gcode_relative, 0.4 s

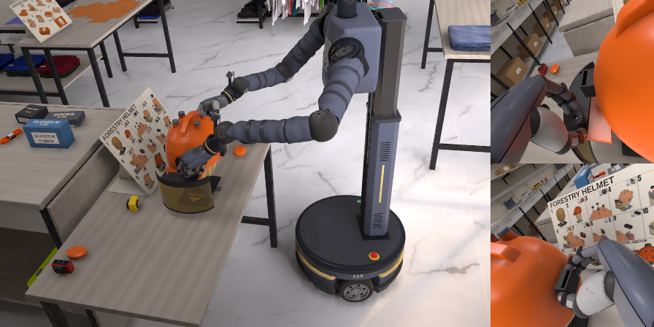R 609 109 225, 21 88 -42, 97 -24 0, 29, tips 16 24 124, 25 69 125, 8 69 125, -10 43 56, -22 42 51. L 630 409 199, 17 -19 -97, -97 -22 -13, 30, tips 16 -25 124, 24 -70 125, 6 -69 125, -10 -40 65, -22 -39 58. Base. Camera 340 1726 1163, 6 -81 -58, -100 -2 -9

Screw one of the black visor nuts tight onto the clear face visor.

T1 G91 G1 X0.0 Y0.0 Z0.0 A0.0 B0.0 C0.0 S14.4
T2 G91 G1 X0.9 Y-1.4 Z-0.3 A-0.2 B0.0 C34.4 S22.1
T2 M100 (thumb) -0.3 -8.0 -1.0
T2 M100 (index) 0.0 4.1 0.0
T2 M100 (middle) 0.0 3.9 -1.1
T2 M100 (ring) 0.1 -1.1 -0.4
T2 M100 (little) 0.3 0.1 0.0
